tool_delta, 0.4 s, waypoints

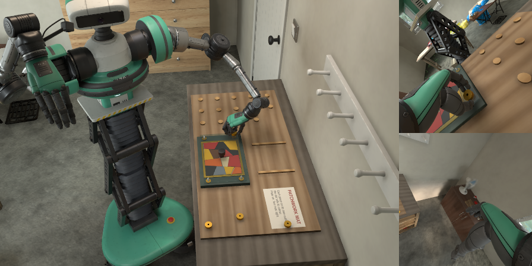R -373 629 822, 0 100 0, 54 0 -84, 96, tips 15 -12 123, 21 106 124, 4 106 125, -13 107 122, -28 104 102. L 116 1257 1425, -4 100 2, 99 5 -9, 27, tips 16 -25 125, 25 -67 126, 7 -68 125, -10 -40 59, -21 -40 54. Base. Camera 1319, -2 66 75, 100 4 0

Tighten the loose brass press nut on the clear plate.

R500499500 L501500499500497449501t499499500i499498500m500499500r500501503l500500502 B500500500
